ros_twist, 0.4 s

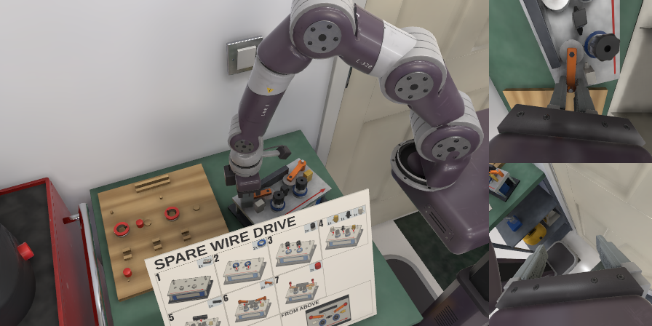R 271 -234 188, 32 59 -74, 82 -56 -9, 94. L 219 506 84, 0 -1 -100, -98 19 0, 19. Base. Camera -292 706 884, 59 -23 -77, -36 -93 0

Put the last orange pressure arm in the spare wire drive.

right_twist: {linear: {x: 0.000, y: 0.000, z: 0.000}, angular: {x: 0.00, y: 0.00, z: 0.00}}
right_gripper: {position: 0.094}
left_twist: {linear: {x: 0.000, y: 0.000, z: 0.000}, angular: {x: -0.01, y: 0.00, z: 0.00}}
left_gripper: {position: 0.034}
cmd_vel: {linear: {x: 0.000, y: 0.000}, angular: {z: 0.000}}
